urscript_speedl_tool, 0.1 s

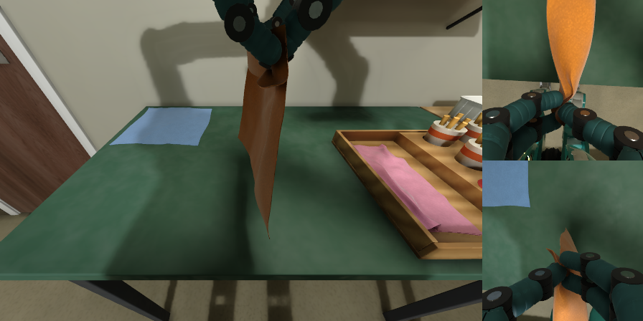R 28 9 332, -20 98 0, 98 20 0, 0, tips 0 -5 143, 12 5 146, -12 6 145. L 24 10 133, 0 100 0, 100 0 0, 0, tips 0 4 142, 12 -8 145, -12 -7 144. Base. Head 0 40. Camera 273, 0 64 77, 100 0 0

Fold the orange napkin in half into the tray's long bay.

speedl(in_tool([0.000, 0.000, 0.000, 0.00, 0.00, 0.00]), a=5) # right
rq_move(255) # right
set_thumb([0.000, 0.000, 0.000]) # right
set_index([0.000, 0.000, 0.000]) # right
set_middle([0.000, 0.000, 0.000]) # right
speedl(in_tool([0.000, 0.000, 0.000, 0.00, 0.00, 0.00]), a=5) # left
rq_move(255) # left
set_thumb([0.000, 0.000, 0.000]) # left
set_index([0.000, 0.000, 0.000]) # left
set_middle([0.000, 0.000, 0.000]) # left
set_base([-0.003, -0.136, 0.00])
set_head([0.00, 0.00])
